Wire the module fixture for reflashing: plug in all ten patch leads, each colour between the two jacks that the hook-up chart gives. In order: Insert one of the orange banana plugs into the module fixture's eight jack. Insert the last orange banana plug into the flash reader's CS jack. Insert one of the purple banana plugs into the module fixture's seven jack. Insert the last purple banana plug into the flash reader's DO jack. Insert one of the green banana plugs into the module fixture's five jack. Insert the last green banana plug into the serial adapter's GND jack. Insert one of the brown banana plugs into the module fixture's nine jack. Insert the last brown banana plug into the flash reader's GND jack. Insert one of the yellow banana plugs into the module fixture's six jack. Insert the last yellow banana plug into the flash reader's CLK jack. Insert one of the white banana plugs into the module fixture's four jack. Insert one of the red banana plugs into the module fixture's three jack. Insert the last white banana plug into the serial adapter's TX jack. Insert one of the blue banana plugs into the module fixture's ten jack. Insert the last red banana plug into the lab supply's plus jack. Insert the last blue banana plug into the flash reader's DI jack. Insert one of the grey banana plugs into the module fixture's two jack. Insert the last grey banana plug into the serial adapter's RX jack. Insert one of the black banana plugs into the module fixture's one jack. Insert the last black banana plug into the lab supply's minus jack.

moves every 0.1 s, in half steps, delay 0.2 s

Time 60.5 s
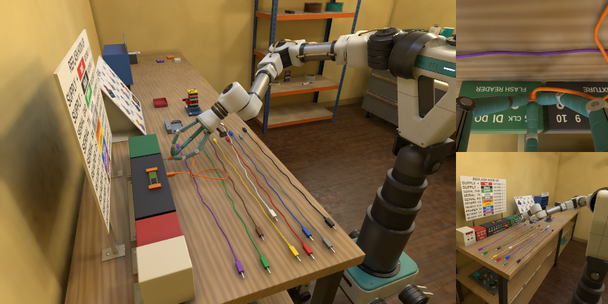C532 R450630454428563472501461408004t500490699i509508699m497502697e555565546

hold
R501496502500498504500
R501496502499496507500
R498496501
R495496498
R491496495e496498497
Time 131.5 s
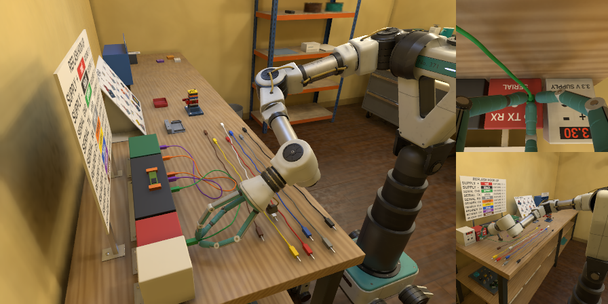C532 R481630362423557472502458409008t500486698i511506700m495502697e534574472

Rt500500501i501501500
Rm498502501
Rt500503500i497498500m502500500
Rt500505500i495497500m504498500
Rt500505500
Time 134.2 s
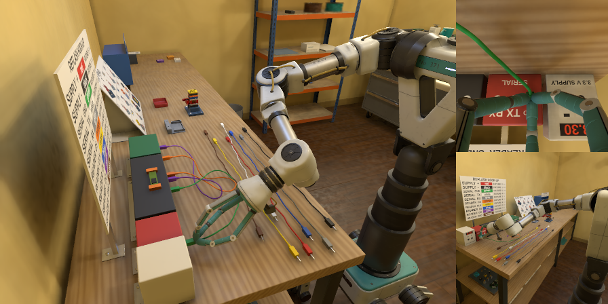C532 R479629362422557473502459409000t500490700i507501699m499500699e534573471

hold
R492496497t500508498i491498497m505498498
R500496500t500503498i497502498m498502499
R503498501t500496500i504506500m490507501
R508494503t500494500i507507501m487507501
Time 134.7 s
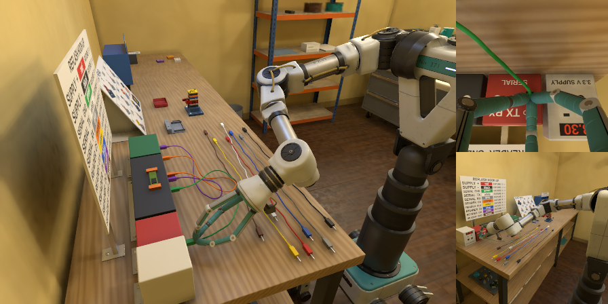C532 R479629361422557473502459409000t500490700i507501699m499500699e534573471

R516476506500496500500t500493501i508507501
R522456509502490495500i504503500
R526446512506478488500t500499500e482452551
R526448517507468483500e481440567
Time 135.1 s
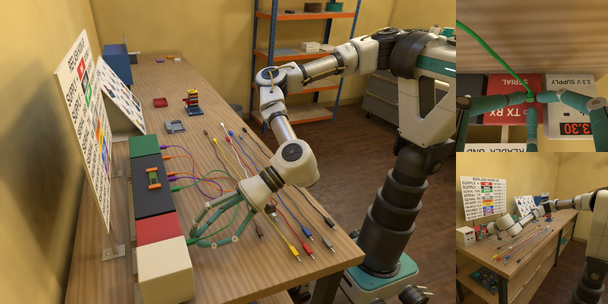C532 R480629362422556472502459409017t500484699i513508699m487507699e534573472

R526454518510460480500
R528460518512456479500
R533464518515454480500
R535468517515454480500
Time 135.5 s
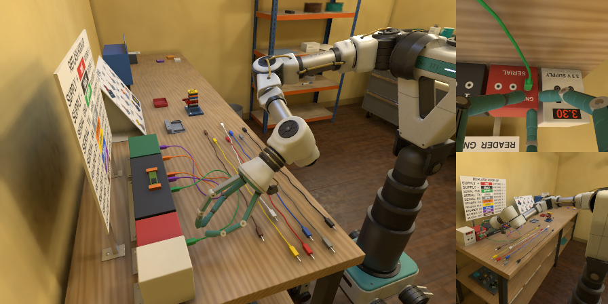C532 R484621364431563464513461409020t500483699i514509699m486508700e531565481

R535472519514452482500
R536476520515452484500
R537482522514452487500
R541486520515452489500
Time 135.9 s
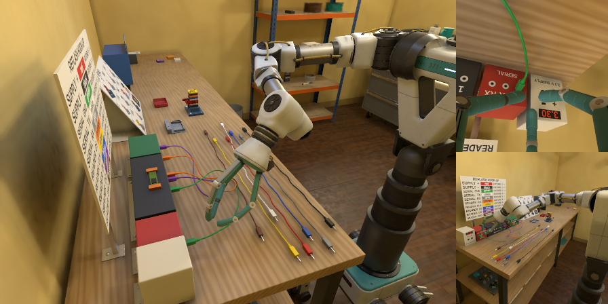C532 R490617366449573454532466412020t500483699i514509699m486508700e530555490

R541490520513452490500
R541494520514450491500e505454529
R541500520513450494500e505460524
R543504520513450496500
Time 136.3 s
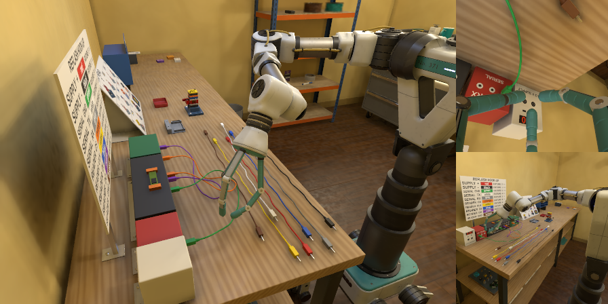C532 R497615369468579448553470421020t500483699i514509699m486508700e530548497

R543508520512450497500
R543512520510450498500
R540518519508450498500
R537524518508448498500
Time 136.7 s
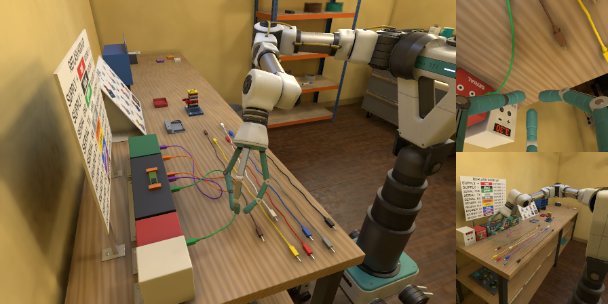C532 R504616373485583447572473436020t500483699i514509699m486508700e531542500

R532530516506448499500
R529536515506448499500
R528544513504448500500
R527552509503452501500e497530484
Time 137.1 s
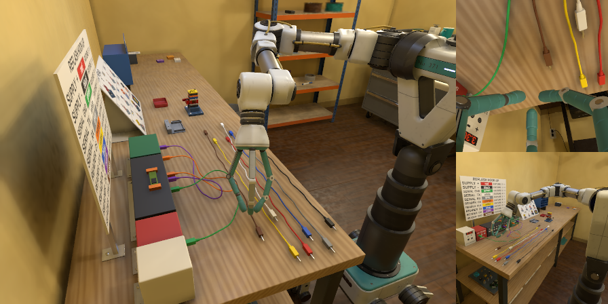C532 R511620376500586449587474457020t500483699i514509699m486508700e531542501

R521560508502464499500e498532486
R515558504500478500500
R511542504
R507522501
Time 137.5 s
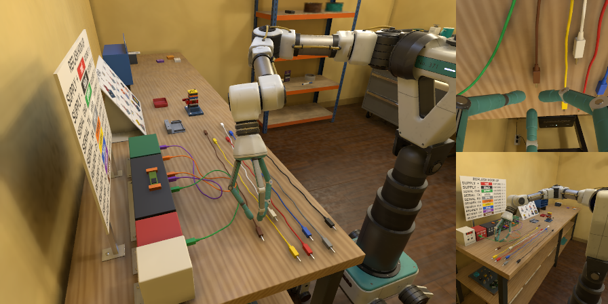C532 R516628378514586452595475481020t500483699i514509699m486508700e531546500

hold
hold
hold
R503508501501506502500
